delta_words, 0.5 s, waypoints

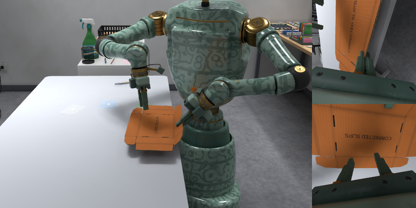R -48 526 1309, 11 98 -13, 25 -16 -96, 52. L 93 579 1240, -71 71 3, 71 71 -3, 1. Base. Camera 1405, 0 37 93, 100 0 0

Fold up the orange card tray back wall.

R left 39 down 7 away 13 tipnear 11 ccw 17 tipright 8 close 23 L left 16 near 16 cw 8 close 1 B500500500
